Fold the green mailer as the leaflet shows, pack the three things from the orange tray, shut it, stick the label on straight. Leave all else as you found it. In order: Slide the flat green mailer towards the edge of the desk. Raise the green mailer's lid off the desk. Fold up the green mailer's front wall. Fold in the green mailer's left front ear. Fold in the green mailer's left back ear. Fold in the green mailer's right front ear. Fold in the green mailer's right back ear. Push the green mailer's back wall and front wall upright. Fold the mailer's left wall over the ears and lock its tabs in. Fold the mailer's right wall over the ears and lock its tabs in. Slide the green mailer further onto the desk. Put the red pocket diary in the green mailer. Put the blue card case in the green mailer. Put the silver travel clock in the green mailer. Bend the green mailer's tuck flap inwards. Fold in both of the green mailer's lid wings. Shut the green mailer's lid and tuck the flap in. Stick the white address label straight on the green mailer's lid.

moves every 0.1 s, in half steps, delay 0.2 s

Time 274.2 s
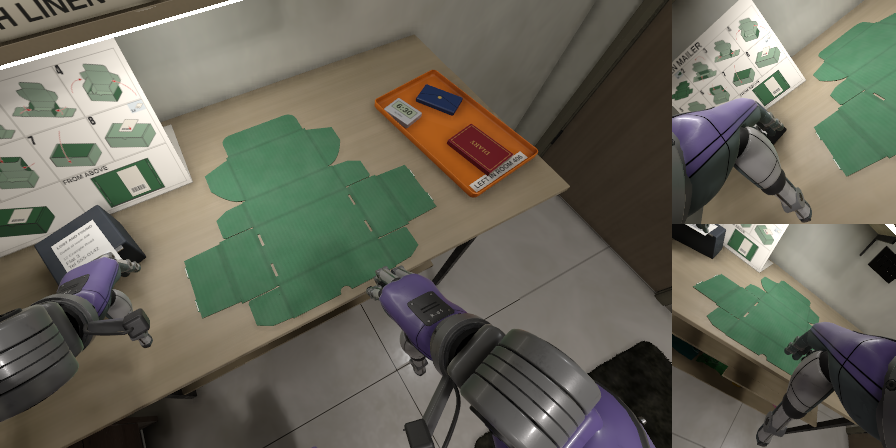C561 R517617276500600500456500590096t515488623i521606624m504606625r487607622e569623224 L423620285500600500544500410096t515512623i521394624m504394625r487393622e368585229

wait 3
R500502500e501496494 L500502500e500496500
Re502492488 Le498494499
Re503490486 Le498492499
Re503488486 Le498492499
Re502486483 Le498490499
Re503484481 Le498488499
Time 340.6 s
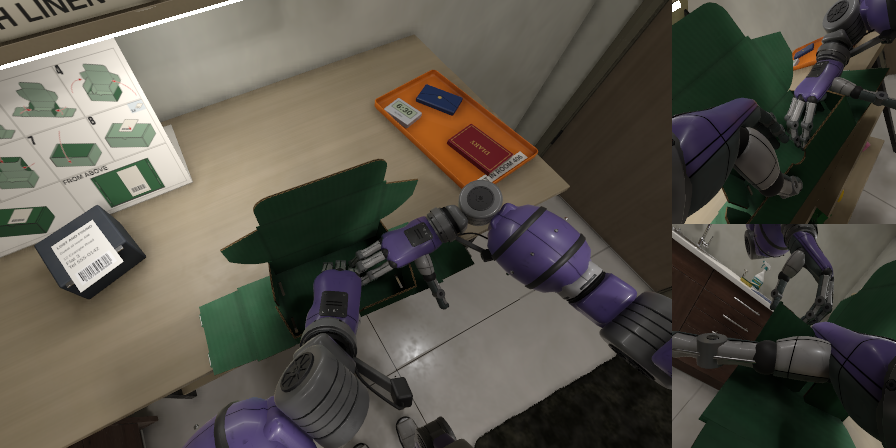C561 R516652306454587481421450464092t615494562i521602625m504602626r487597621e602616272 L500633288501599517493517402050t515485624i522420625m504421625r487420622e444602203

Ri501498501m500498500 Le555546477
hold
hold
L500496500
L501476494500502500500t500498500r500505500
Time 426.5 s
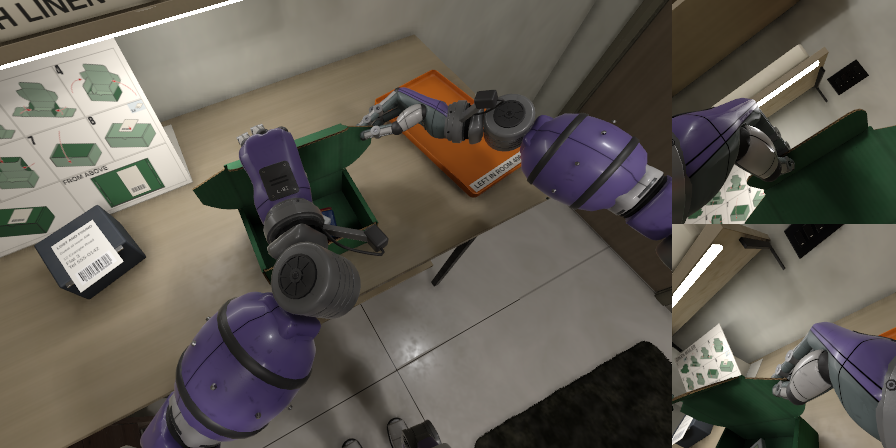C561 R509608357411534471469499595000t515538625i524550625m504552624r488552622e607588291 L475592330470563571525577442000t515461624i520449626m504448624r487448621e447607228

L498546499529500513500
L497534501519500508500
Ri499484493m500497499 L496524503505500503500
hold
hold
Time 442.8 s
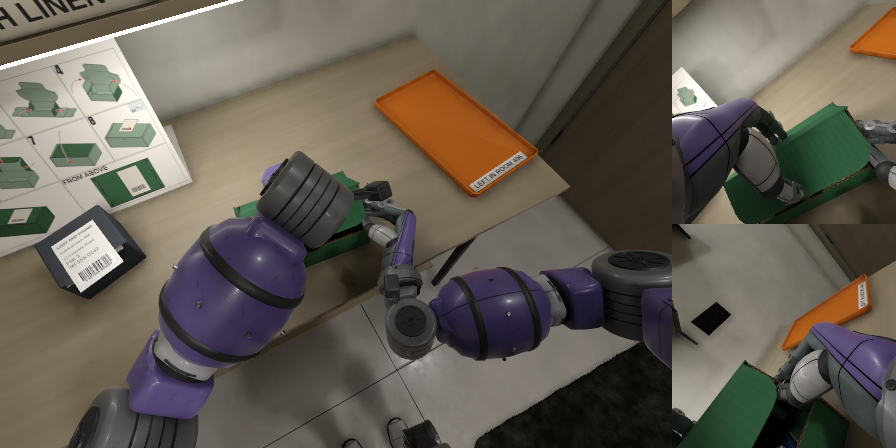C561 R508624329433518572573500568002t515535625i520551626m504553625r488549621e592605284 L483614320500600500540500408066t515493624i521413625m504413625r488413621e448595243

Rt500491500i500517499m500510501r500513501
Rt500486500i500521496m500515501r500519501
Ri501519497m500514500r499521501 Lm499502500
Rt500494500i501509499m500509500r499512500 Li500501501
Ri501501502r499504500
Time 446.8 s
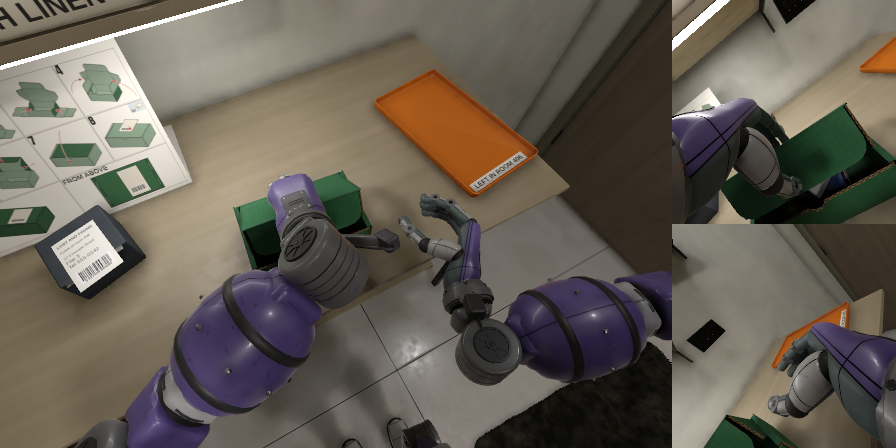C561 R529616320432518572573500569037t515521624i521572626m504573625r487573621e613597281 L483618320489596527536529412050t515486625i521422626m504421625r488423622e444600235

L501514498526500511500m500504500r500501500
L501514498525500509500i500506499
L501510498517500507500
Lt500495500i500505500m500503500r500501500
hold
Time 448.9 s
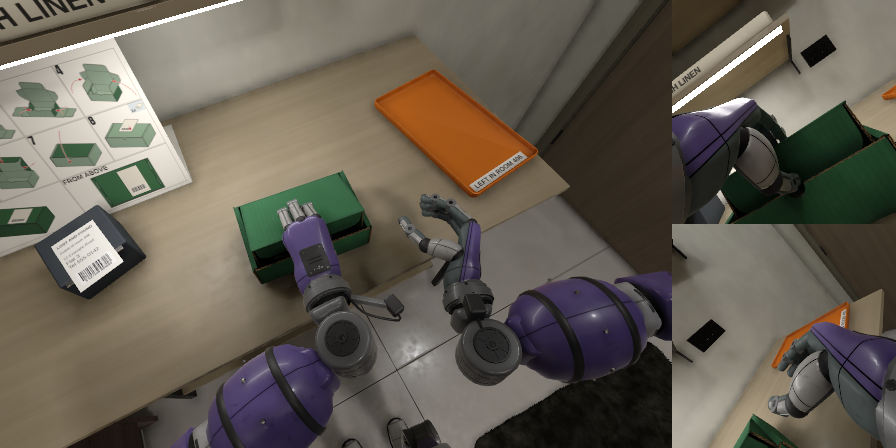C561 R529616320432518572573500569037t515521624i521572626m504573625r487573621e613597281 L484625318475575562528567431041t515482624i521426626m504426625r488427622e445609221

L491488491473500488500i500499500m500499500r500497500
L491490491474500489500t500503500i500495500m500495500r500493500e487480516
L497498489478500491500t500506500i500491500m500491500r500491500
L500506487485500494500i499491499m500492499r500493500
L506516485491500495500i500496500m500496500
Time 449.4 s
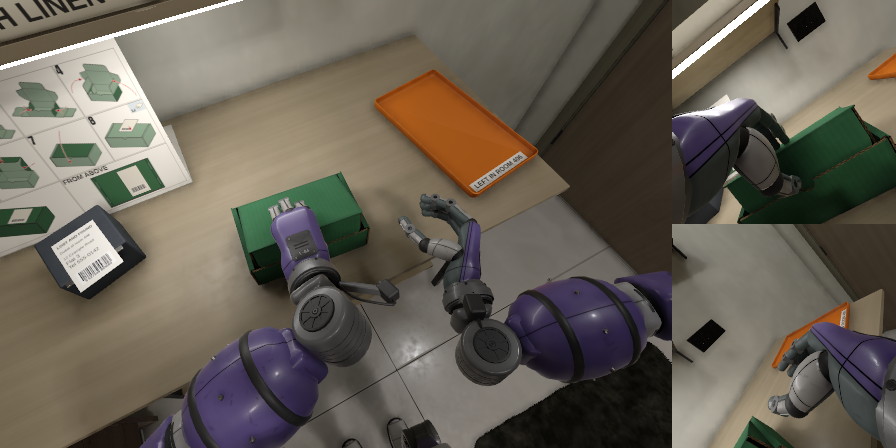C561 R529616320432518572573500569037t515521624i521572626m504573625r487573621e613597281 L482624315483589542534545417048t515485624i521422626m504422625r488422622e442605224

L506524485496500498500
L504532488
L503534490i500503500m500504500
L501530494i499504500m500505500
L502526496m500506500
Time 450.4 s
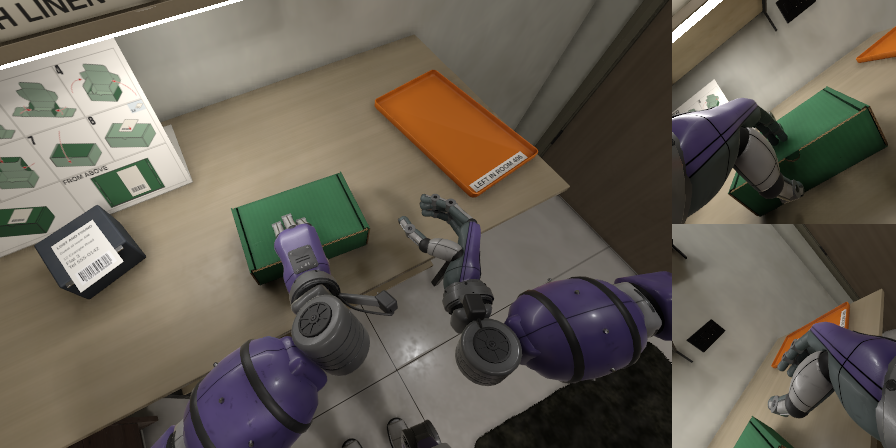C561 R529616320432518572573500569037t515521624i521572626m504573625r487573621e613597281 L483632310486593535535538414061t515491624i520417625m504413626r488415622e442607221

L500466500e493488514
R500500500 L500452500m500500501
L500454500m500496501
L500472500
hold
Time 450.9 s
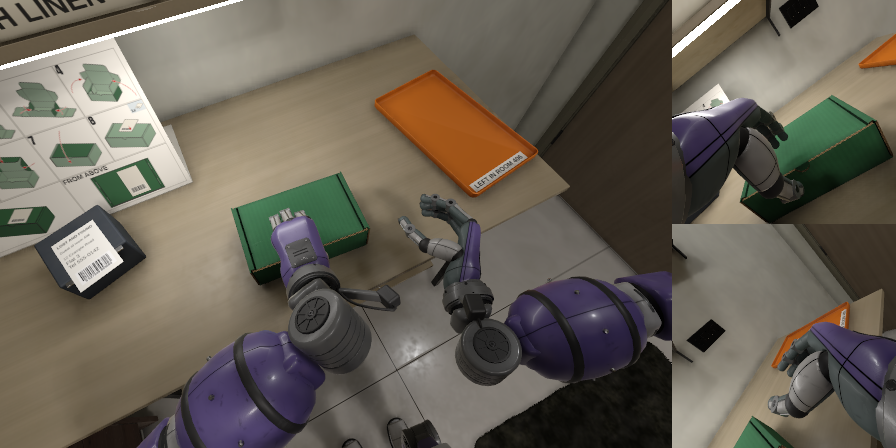C561 R529616320432518572573500569037t515521624i521572626m504573625r487573621e613597281 L483625310486593535535537414059t515491624i521416625m504419625r488415622e441605223

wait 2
Lt500501500i500499500m500499500
Lt500505501i500493501m500496500r500507499
Lt500513501i501486501m501489501r501527488
Lt500518499i502485500m502483500r502543465
Lt500516498i502487498m502482500r502536450
Li501492498m502488499r502517458
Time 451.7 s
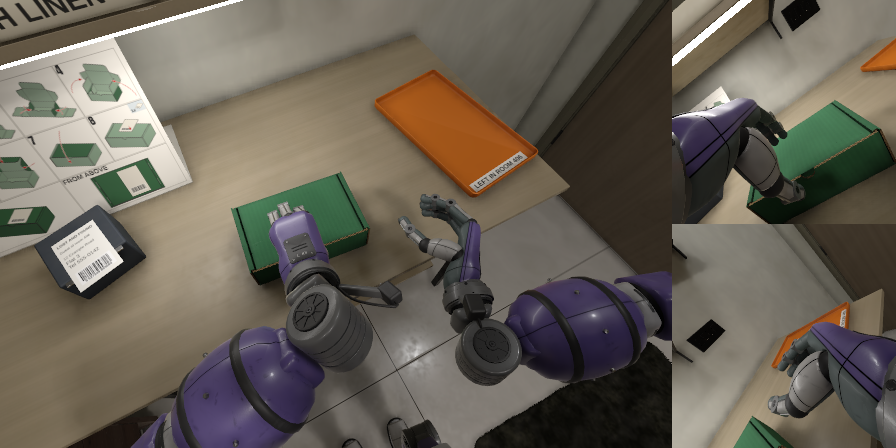C561 R529616320432518572573500569037t515521624i521572626m504573625r487573621e613597281 L483623310486593535535538414072t515496625i522408627m504412626r488425619e441605224

Lm501494499
Lr500499493
hold
L484500496503498504500t500490501i500506501m500506500r500500499
L452500488511492508500t500485501i500511501m500511500
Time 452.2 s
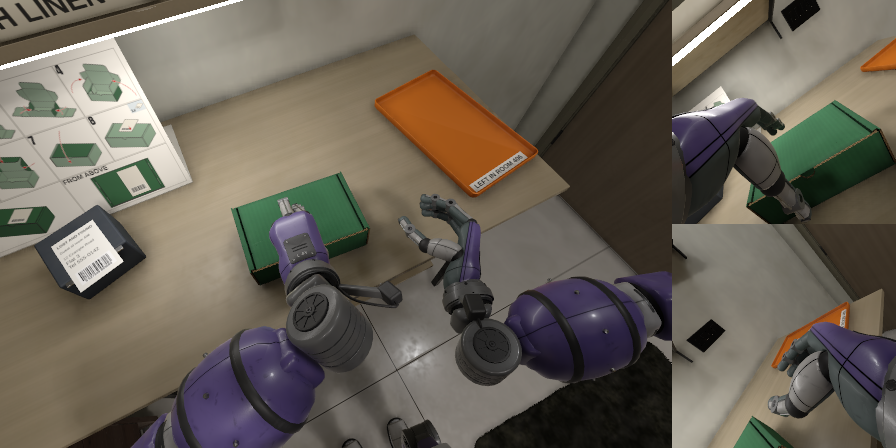C561 R529616320432518572573500569037t515521624i521572626m504573625r487573621e613597281 L483623310486593535535538414096t515512623i523395624m506394625r490460567e441605224

L426500482519488512500t500485501i501511500m500512500e461492450
L412502479522486514500t500487500i501507499m500512500e458488442
L410504478521484516500t500487500i500507499m500512500e461486441
L409502479521484516500t500486500i500511500m500512500
L411504480522484514500t500486500i500512500m500512500
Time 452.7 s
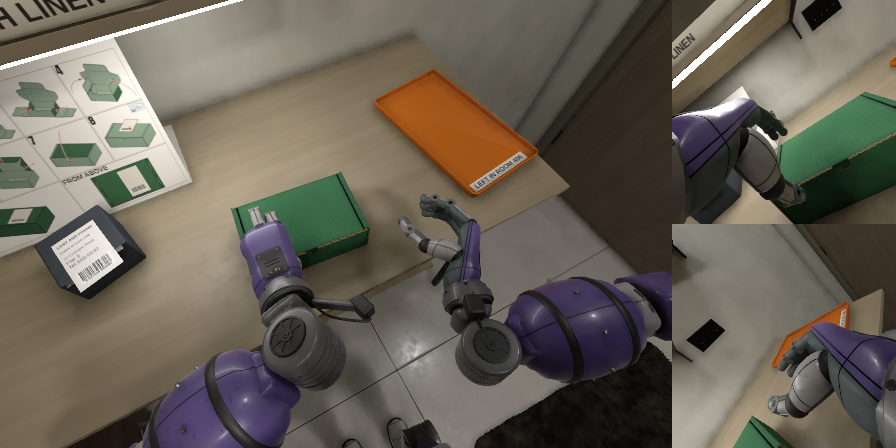C561 R529616320432518572573500569037t515521624i521572626m504573625r487573621e613597281 L469623307477587543538549422074t515496624i524408625m506406625r490460566e435603216

L408504481522484514500t500489500i500512500m500512500
L406506480523486517500t500498500i500512500m500512500e477482454
L410508482521486516500t500499500i500505500m500505500e480480460
L412510483521486516500t500499500i500505500m500504500e486484466
L407510483522486514500t501493499i500503499m500503499r500500499e489488469
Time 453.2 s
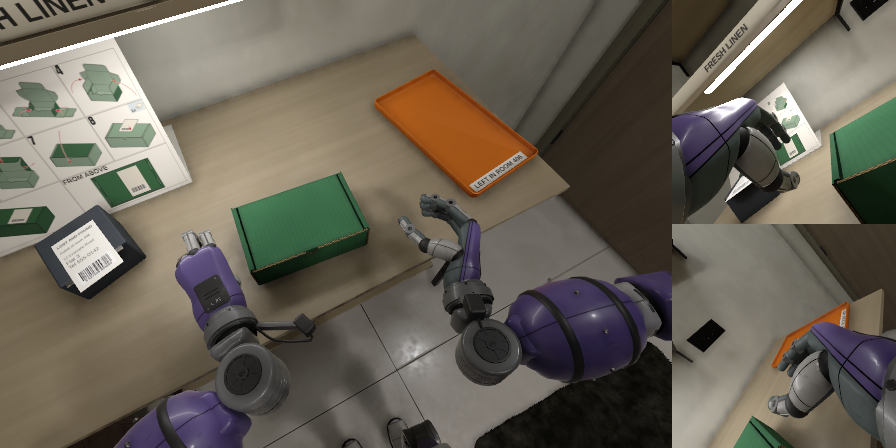C561 R529616320432518572573500569037t515521624i521572626m504573625r487573621e613597281 L445623303459573555540569439039t515478624i524424626m506426625r490460566e427599201

L410518482520488513500t500499500i500503500m500502500r499500500e491492475
L408520481519488515500t500496499i500503499m500503499r500500499e492494480
L414518484518490514500t501488497i499507499m500506498r500500498
L416522483516492513500t500501500i500499500m500499500r500500501
L430518486515494510500i500498501r500500501
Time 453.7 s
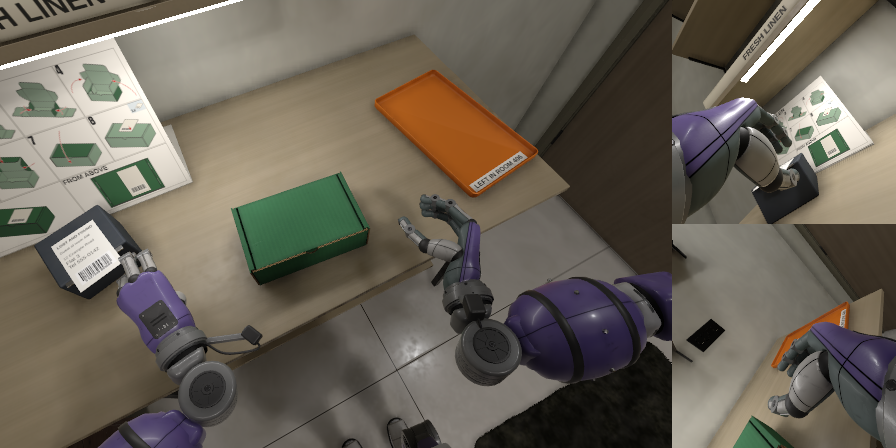C561 R529616320432518572573500569037t515521624i521572626m504573625r487573621e613597281 L421626298444556561536583458031t515476624i524430625m506430625r490460566e424596194

L441516487511494508500t499508502
L463510494508496506500
L481504497
hold
L500500500500498500500
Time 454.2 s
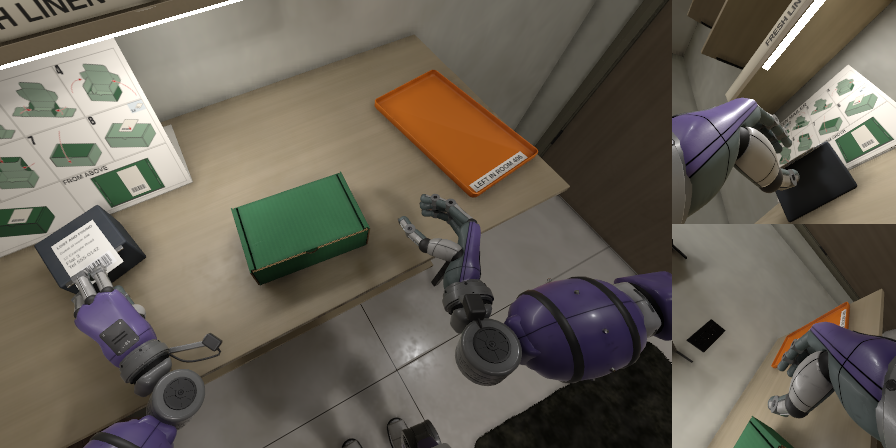C561 R529616320432518572573500569037t515521624i521572626m504573625r487573621e613597281 L403629295436543564530590470032t515477624i524430626m506430625r490460566e425596192

hold
hold
L490500511
L479500523
L472500528
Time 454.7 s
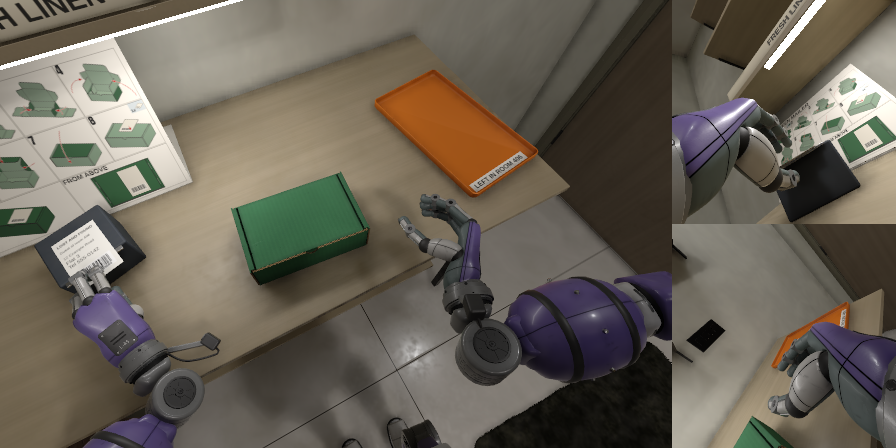C561 R529616320432518572573500569037t515521624i521572626m504573625r487573621e613597281 L403630295436542564530591470033t515477624i524430626m506429625r490460566e425597193

L473500526
L485500515
hold
hold
hold
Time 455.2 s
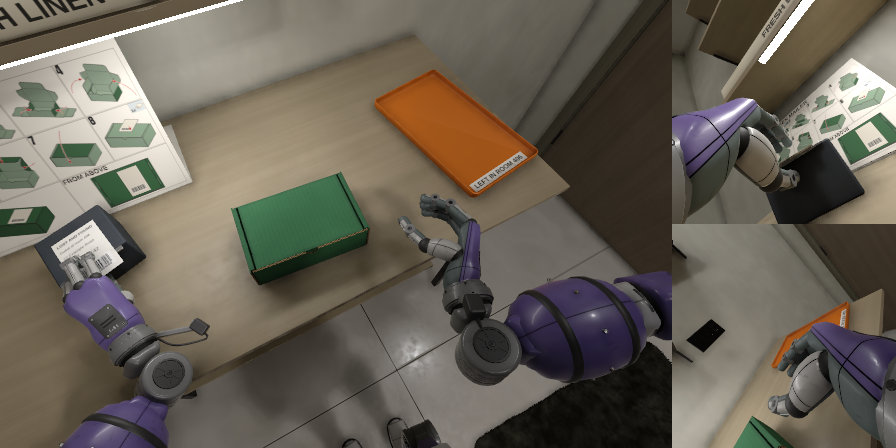C561 R529616320432518572573500569037t515521624i521572626m504573625r487573621e613597281 L397630301435542564530591470033t515477624i524430626m506429625r490460566e425597197

hold
Lt500494500i500506500m500504501
hold
Lt500494500i500506500m500505500
Lt500495500i500506500m500506500
Lt500496500i500506500m500506500
Lt500496500i500506500m500505500
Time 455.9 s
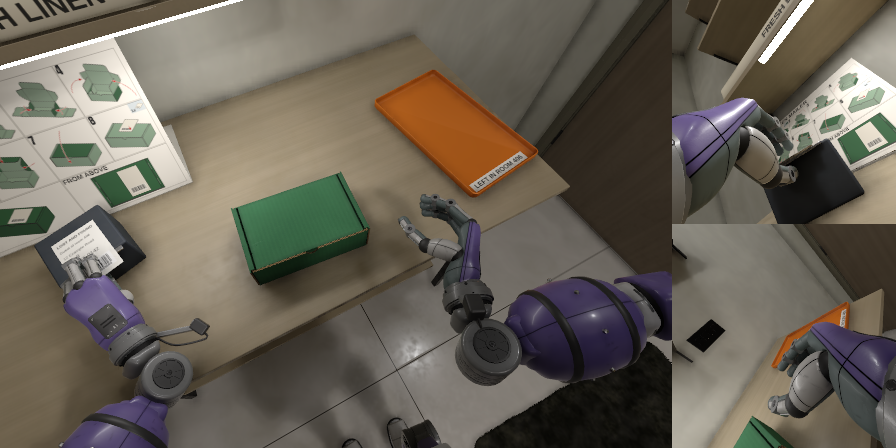C561 R529616320432518572573500569037t515521624i521572626m504573625r487573621e613597281 L397630301436542564530591470021t515471624i524436626m506434626r490460566e425597197

Lt500495500i500506500m500506500
Lt500495500i500506500m500506500
Lt500495500i500506500m500506500
Lt500495500i500505500m500506500
Lt500495500m500506500
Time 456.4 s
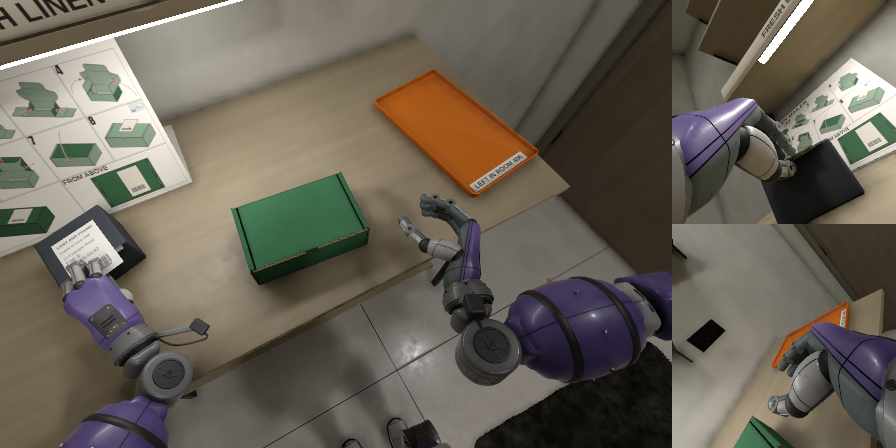C561 R529616320432518572573500569037t515521624i521572626m504573625r487573621e613597281 L397630301436542564530591470005t515464625i524445626m506443626r490460566e425597197

Lt500498499i499504499m500501499
Lt501494497i498506497m500503497r500500499
Lt501490496i498508497m499505496r500500497
R501500507499492497500 L500492500t501489496
R504498522496478491500 L501476498r500500497e488482496
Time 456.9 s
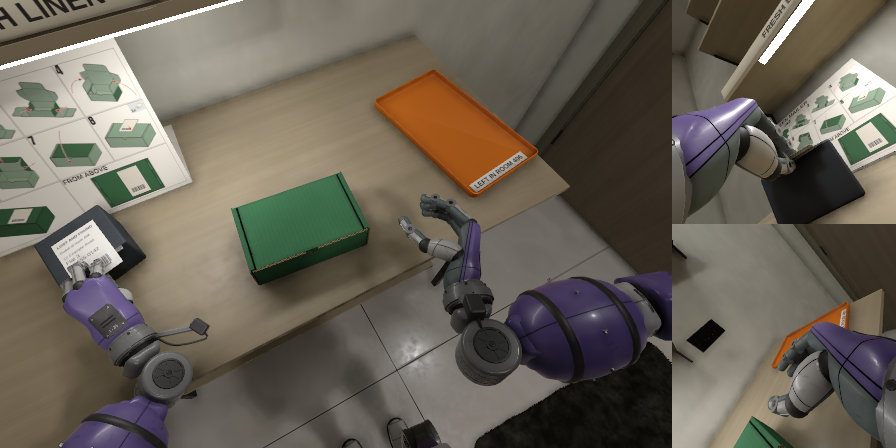C561 R529616320432518572573500569037t515521624i521572626m504573625r487573621e613597281 L397629301435542564530591471000t515462624i524448626m507447625r490460565e425597197

R507496533493468487500 L504462497r500500497
R507496538493462487500 L508450493i498507497
R506500537493462487500 L510448489503500504500r500500497
R505496539492462485500 L509444491508500506500r500499497
R506496537492462485500 L516454495511502510500
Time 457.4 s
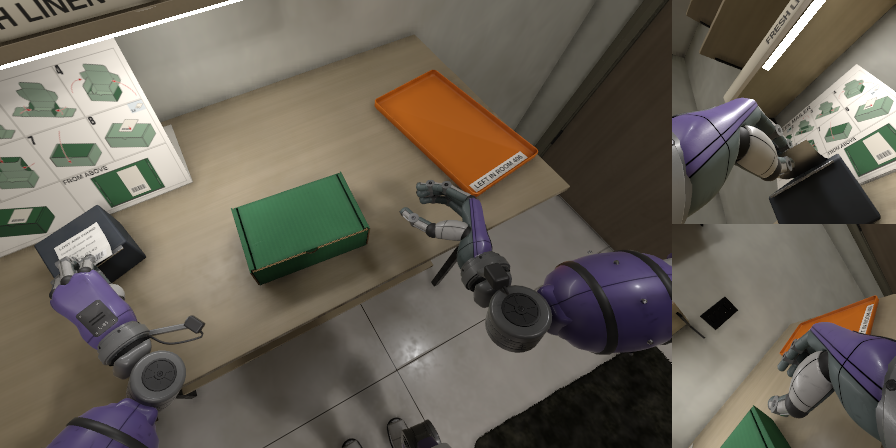C561 R529616326419527553554498584037t515521624i521572626m504573625r487573621e622586282 L398621300435542564530591470000t515460624i524449626m506448624r490460561e423593195

R506496537493462487500 L526462498515504515500
R504498536494464486500 L547474504515506515500r500499498
R501498532497464485500 L570488514511508510500
R499498527504464484500 L586496520508510506500e517526523
R498498517510466485500 L595500525507512504500r500499499e519526528
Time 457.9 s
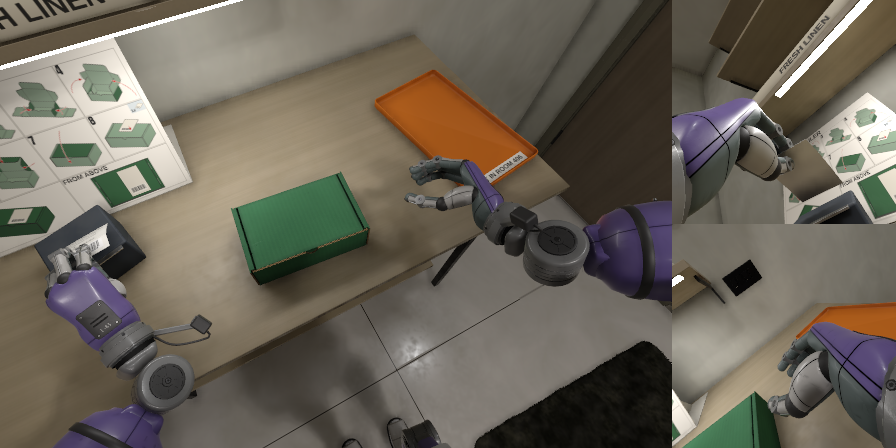C561 R530616334411540523524498597037t515521624i521572626m504573625r487573621e632572281 L406611300434528570520596480000t515460623i524449625m506448624r490458557e422593193

R496498512515468485500 L599502527505514503500
R493496510517468484500 L601502526504514502500
R494500508517468484500 L600506525503514504500
R492500507517468484500 L600504525504514505500
R492500507517468484500 L600504525505514503500e534528534
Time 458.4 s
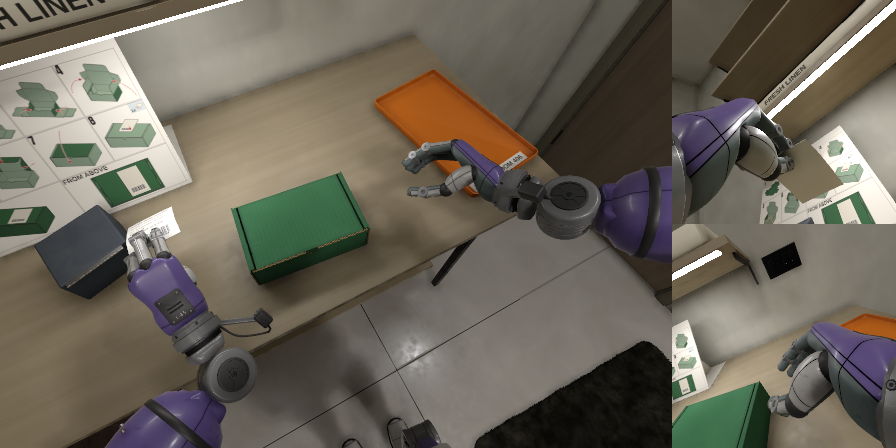C561 R529616338414551501493486599037t515521624i521572626m504573625r487573621e633567282 L432611306441523578515597482000t515460623i524449625m506448624r490457556e428600200

R492498507519468485500 L600504525504514502500e535524536
R494498508519468485500 L600504525504514502500e540524537
R495500506517468484500 L600504525504514502500e544526537
R493500505517468484500 L597504526504514502500e544524537
R492500507519468485500 L599504527503514504500e548522538
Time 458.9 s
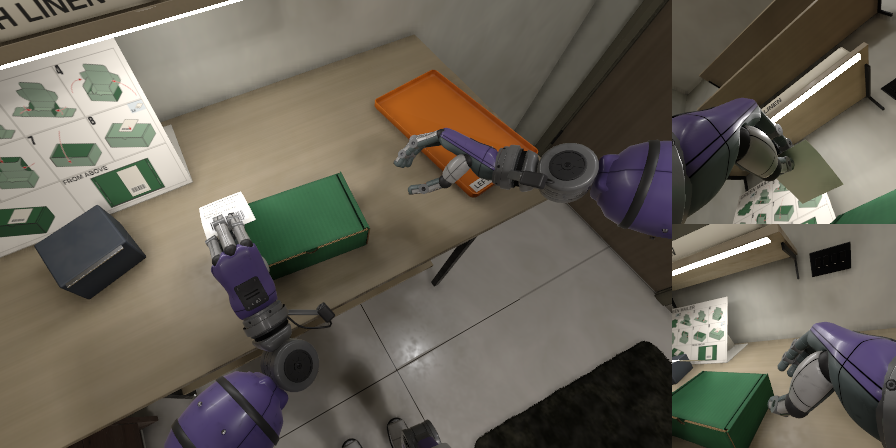C561 R527616339424564486462474589037t515521624i521572626m504573625r487573621e631569283 L458612313451519585510598484000t515460623i524449625m506448624r490457556e438608209

R492498507519468485500 L600502525504514505500e549518539
R492500507517470484500 L600504525505514503500e552516539
R492500507517470484500 L577504520504512502500
R493500505519468485500 L538502509
R493498505519468485500
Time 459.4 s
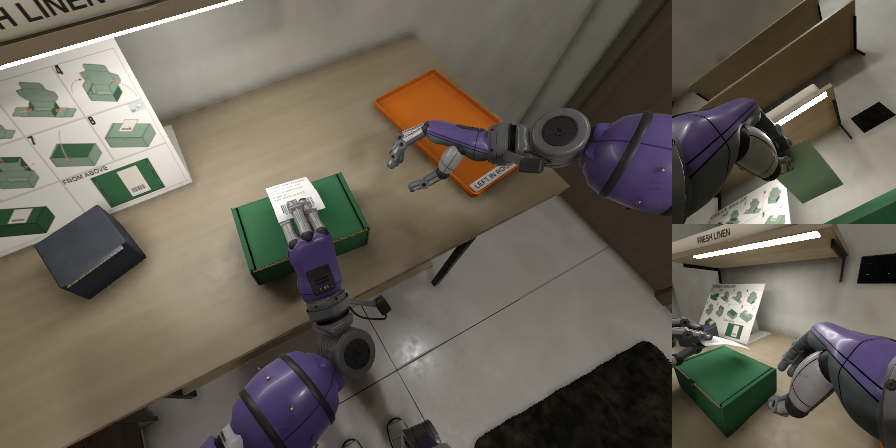C561 R526617340439576478435468569037t515521624i521572626m504573625r487573621e626571287 L484612320461514591506599487000t515460623i524449625m506448624r490457556e451614219

R491500504518468482500 L498500499
R492500507518468482500
R493500505519468485500
R493500505519468485500
R493500505517468484500
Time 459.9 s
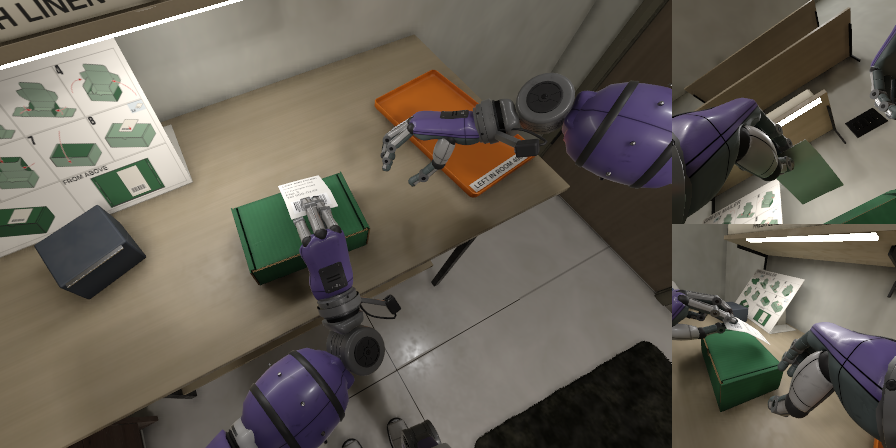C561 R525617342458588477414470541037t515521624i521572626m504573625r487573621e618572293 L487612321462514592505599487000t515460623i524449625m506448624r490457556e454615221

R495500506517468484500 L500500500
R495500506517468484500
R493500505517468484500
R494502503520468483500 Li498507497m500503499
R494500503520468483500e467482519
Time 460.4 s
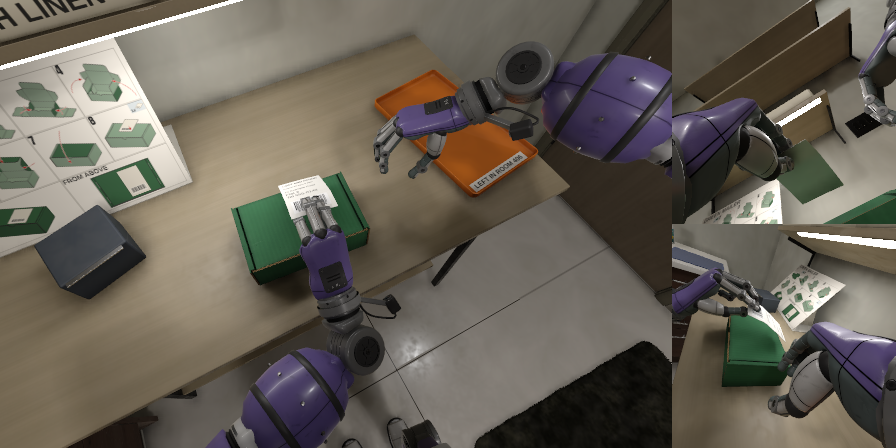C561 R524618343477596482403478510037t515521624i521572626m504573625r487573621e609571298 L487612321462514592505599487000t515460623i524449625m506448624r490457556e454615221

R493500505519468485500
R493500505517468484500
R494502503517468484500
R496500503514476487500
R498500504508488493500
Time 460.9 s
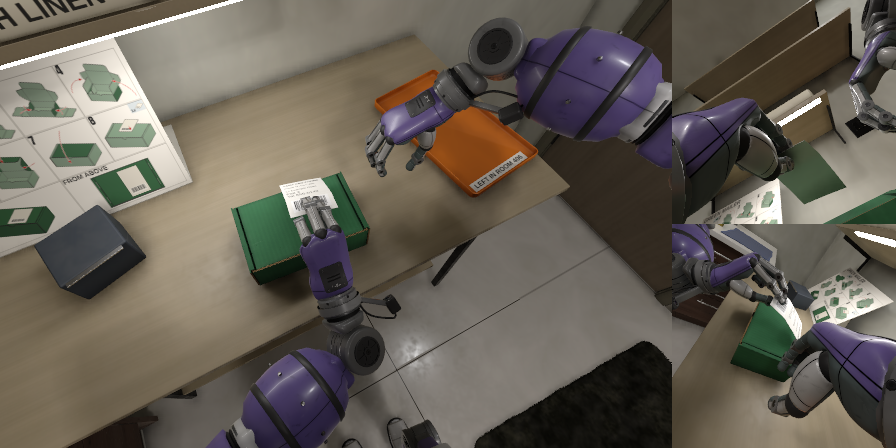C561 R523618345494600495403493479037t515521624i521572626m504573625r487573621e600568303 L487612321462514592505599487000t515460623i524450625m506447625r490457556e454615221

hold
R500500500
hold
L500510500500496500500
L500526500500490500500
L500538500498488499500
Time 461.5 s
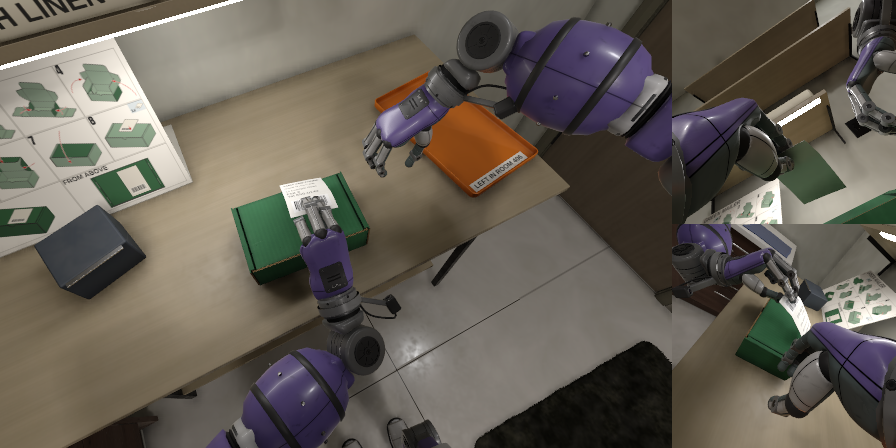C561 R523618346499600499404499470037t515521624i521572626m504573625r487573621e597566305 L487612321462514592505599487000t515460623i524450625m506447625r490457556e454615221

L500538500495488497500
L500530500489492494500
L500518500482496491500
L500510500475498487500
L498504499473498486500
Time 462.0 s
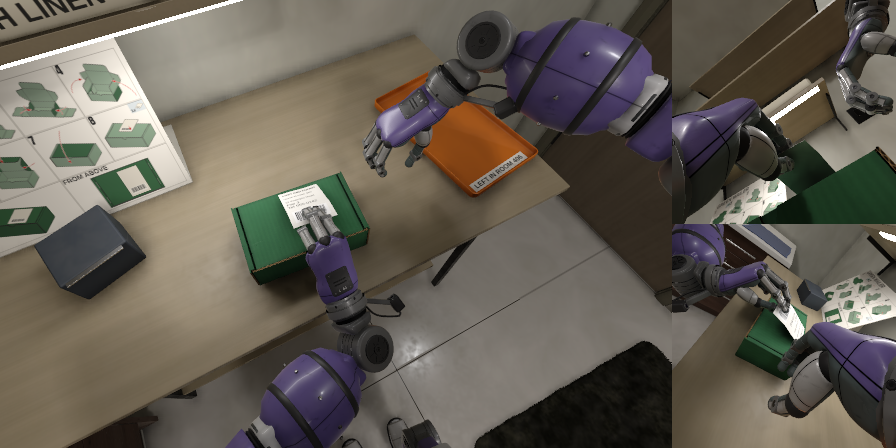C561 R523618346499600499404499471037t515521624i521572626m504573625r487573621e597566305 L487620321455518587508598484000t515460623i524450625m506447625r490457556e460617221

L500500500472500485500
L499498502472500485500e489498494
L499498502472500485500
L498498504473500486500
L499500502479500489500
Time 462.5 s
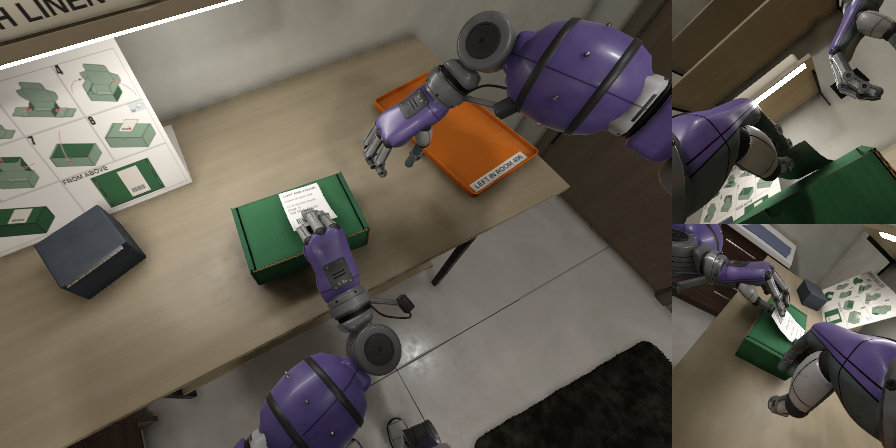C561 R523618345499600499404499471037t515521624i521572626m504573625r487573621e597566305 L487623320458543580520590462000t515460623i524450625m506447625r490457556e459618218

hold
hold
hold
R455502490 L503500499500498500500
R410504478e442500512 L505500498500494500500m500505498
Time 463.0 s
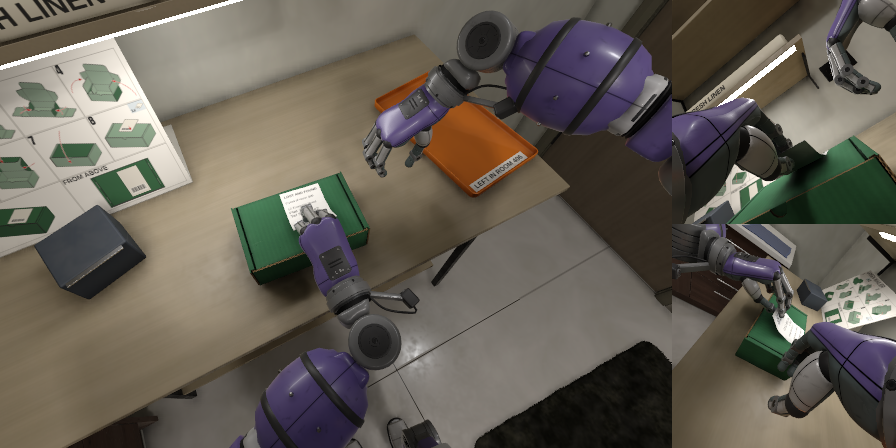C561 R523618346499600499404499471037t515521624i521572626m504573625r487573621e597566305 L487623321462557572527582449000t515460623i524450625m506447625r490457556e459618218

R384504471500498500500e423500514 L504500497
R385502474e419500512
R388506473e415504507
R393504476e415502503
R409510479
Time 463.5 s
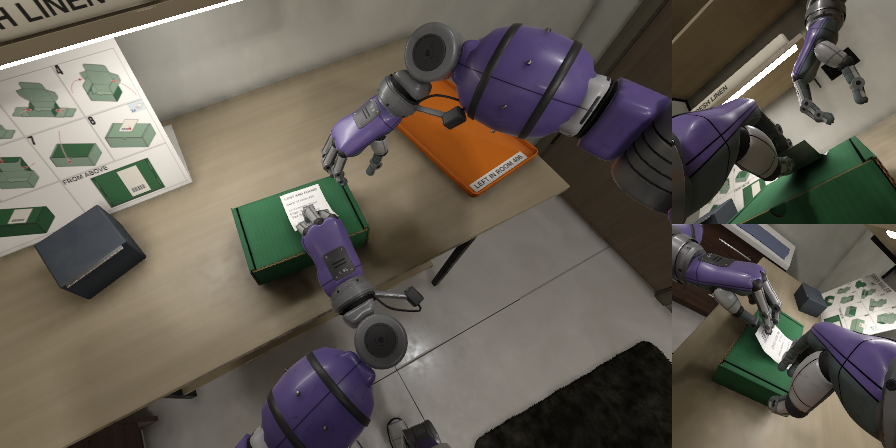C561 R502619341499600499405499470037t515521624i521572626m504573625r487573621e583567307 L487623320460557571528582450000t515460624i524450625m507448625r490457556e460618219

R428524483
R457530491
R480534496
R496534498
R500530500
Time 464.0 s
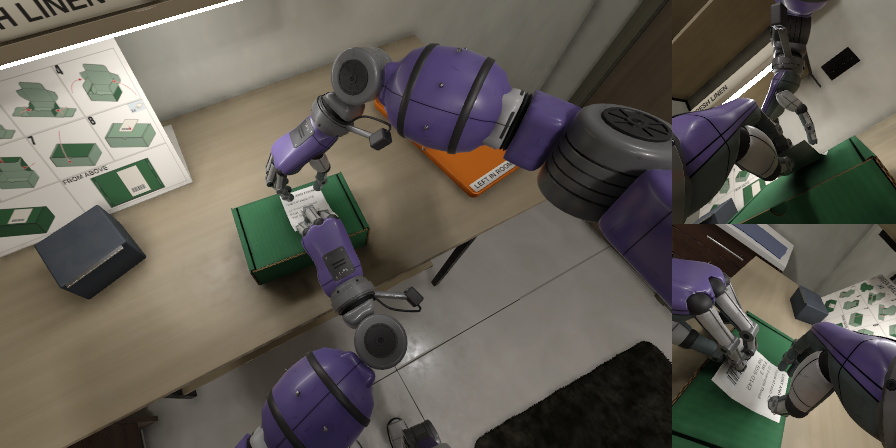C561 R481623336499600499405499470037t515521624i521572626m504573625r487573621e564569306 L487623320460557571528582450000t515460624i524450625m507448625r490457556e460618219

R500518500
Rt500501500
hold
hold
Rt500502500 Lt500496499i499503499m500502499
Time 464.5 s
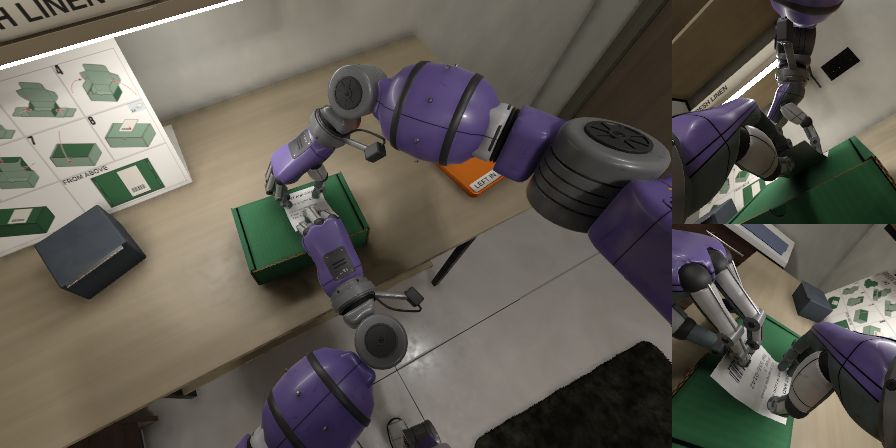C561 R480628336499600500405499470037t515520624i521572626m504573625r487573621e563571305 L487623320460557571528582450000t515460624i524450625m507448625r490457556e460618219

Lt501500500i500501500m500501500
Rt499503500 Lt500501500i500499500m500499500
Lt500502500i500498500m500498500
Lt500502500i500497500m500497500
Rt499504500 Lt500503500i500497500m500497500
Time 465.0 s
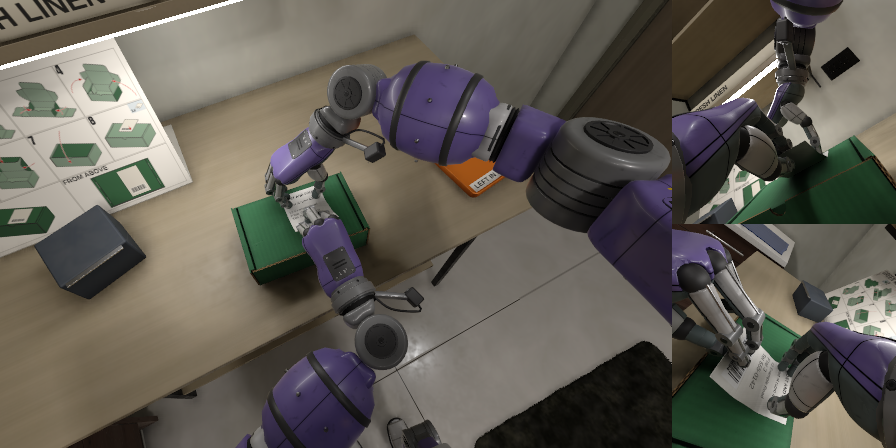C561 R480628336499600500405499470037t515520624i521572626m504572625r487573621e563571305 L487623320460557571528582450000t515461624i524449625m507447626r490457556e460618219

Lt500509500i500489500m500491500r500501504
Lt500511500r500502506
Lt500511500r500503507
Lt500507500r500501505
Rm501499501 Lt501504500r500500504
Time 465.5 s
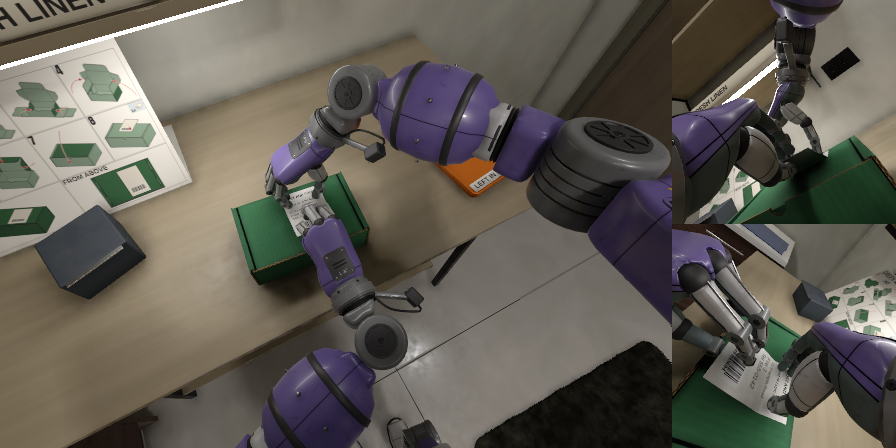C561 R480628336499600500405499470037t515520625i521572626m504573625r487573621e563571305 L487623320460557571528582450015t515469624i524440625m507439625r490458559e460618219

Rt499505500
Rt499505499 L504498493t501500500r500500502
L509498482t501499500
L516496465t500498500
Rt499500500 L522494450t500498500
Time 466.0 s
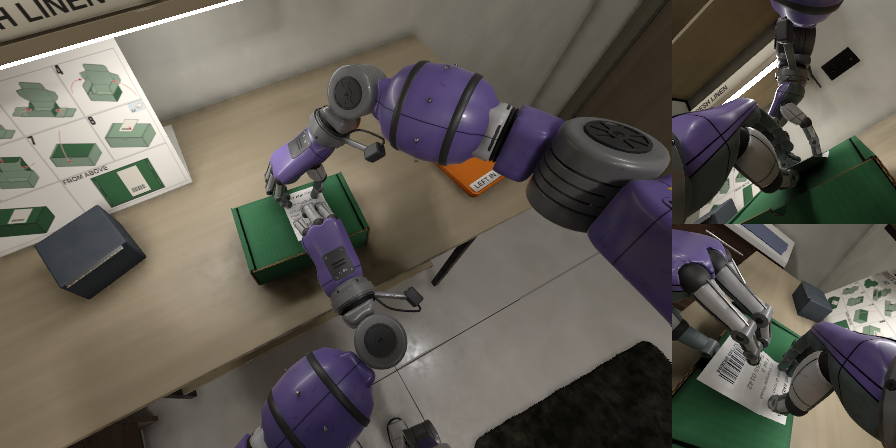C561 R480628336499600500405498470035t515522625i521572626m505572626r487573621e563571305 L487623320460557571528582450025t515476624i524437625m507437625r490459565e460618219

Rm499502500 L515490440t499497500e494506468
Rt498497501m499502500 L502488436e481502463
Rt499497500m499502500 L478486434
Rt500496500m499502500 L457484435t500499500
Rt500495500 L455484447
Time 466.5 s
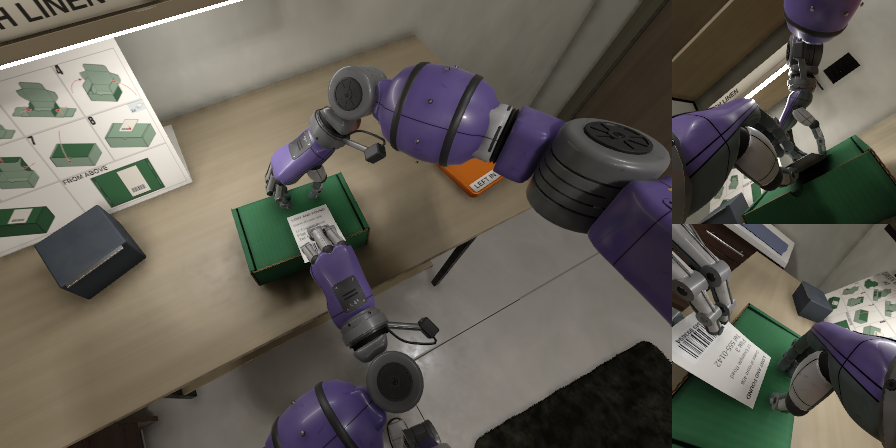C561 R480628336498600500405498470031t515525624i521572626m504571625r487573621e563572305 L491621307460557571528582450021t515473624i524437625m507437625r490460566e459620211

Rt500495501 L475490474
Rt500495501
Rt500495501
Rt500494501m501500500
hold
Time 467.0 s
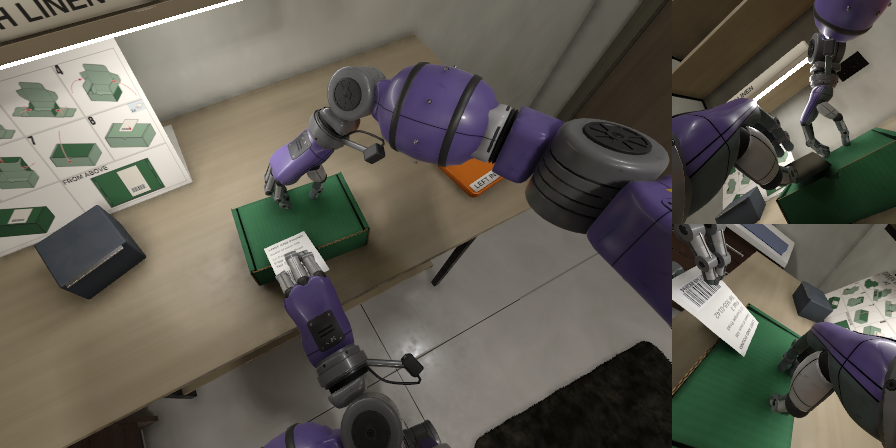C561 R480628335498600500405498470034t515524624i521572626m503573625r487573621e563572305 L483618297460557571528582450021t515472624i524437625m507437625r490460566e451618202

R504502502t500494501 L496500498t500504500i500496500m500496500
R504484502t500494501 L482494486t500509500i500490500m500490500
R505468496500498500500t500494501 L465488472t500514500i500485500m500485500e462480473
R512472468t500501500 L455486465t500512500i500488500e454474467
R523492442t500503500 L454486462e453472464
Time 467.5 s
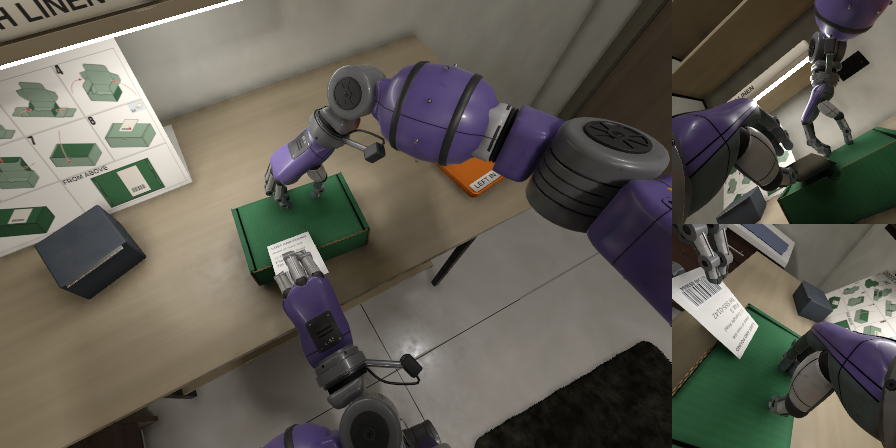C561 R480627336499600499405499470038t515519625i521572626m504573625r487573621e563571305 L482618296460557571528582450028t515476624i524433625m507433625r490460566e450618201

R522514453 L456486463
R510520481 L459484467
R499528497t500501499 L472492481
R497526501e495506497 L489498494
R502516501t500501500 L500500500
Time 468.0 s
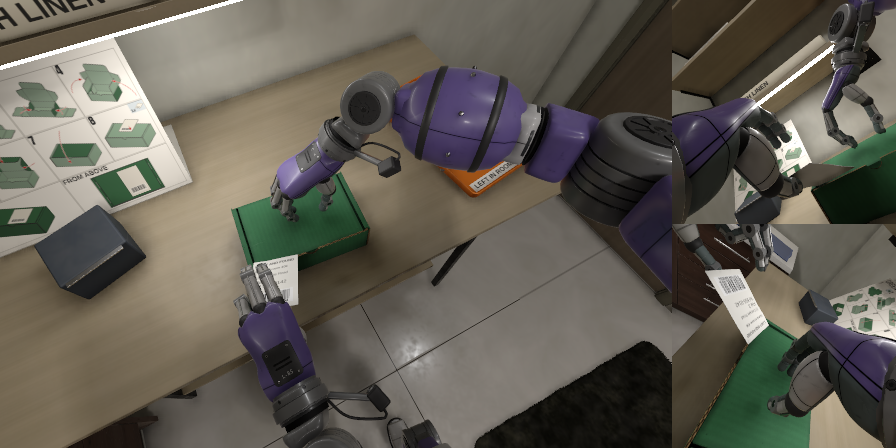C561 R484626327498600500405498469037t515520625i521572626m504573625r487573621e573571306 L471613286460557571528582450051t515487624i524421625m507421625r490460566e438610191

R502504501
R502486501
R503468495
R514470469
R523490442
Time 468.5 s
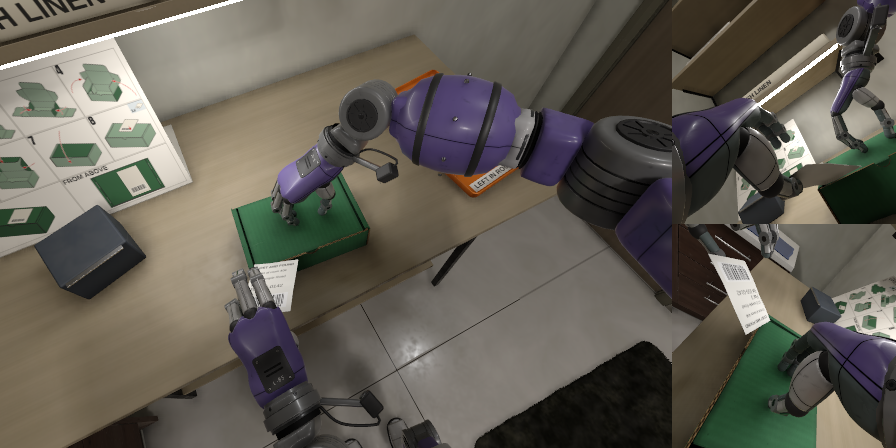C561 R484628327499600499405499469036t515522625i521572626m504573625r487573621e572572306 L469613286460557571528582450052t515488624i524421625m507421625r490460566e437609190

R521512452
R508522480
R501528498
R499526502
R500514500
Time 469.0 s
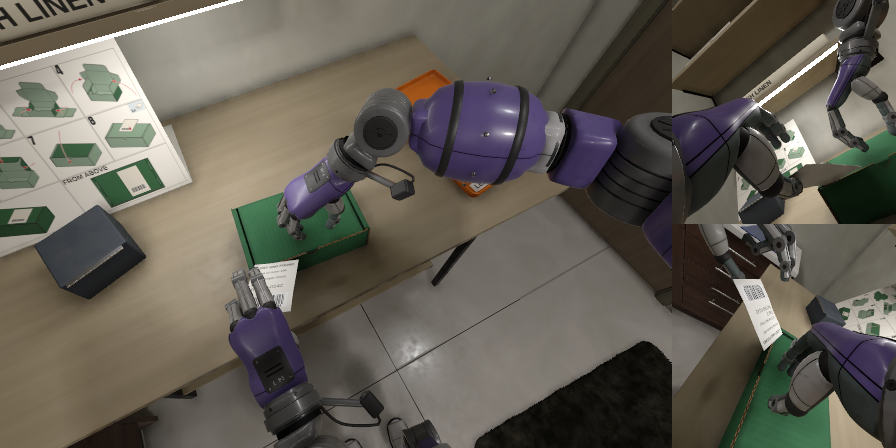C561 R487626318498600500405498469036t515522625i521572626m504573625r487573621e580571306 L469613285460557571528582450052t515488624i524421625m507421625r490460566e437609190

R502504501
R504486500e504486505
R508464502
R520442504
R538440504
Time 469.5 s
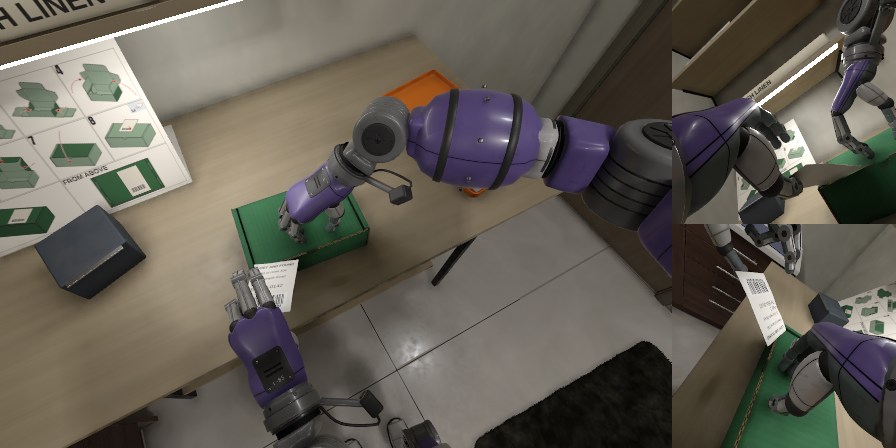C561 R488628318499600499405499469036t515522625i521572626m504573625r487573621e580572306 L469613286460557571528582450052t515488624i524421625m507421625r490460566e437609190

R557444507
R571456510
R585468515
R589480515e575482483
R594486518e575482478
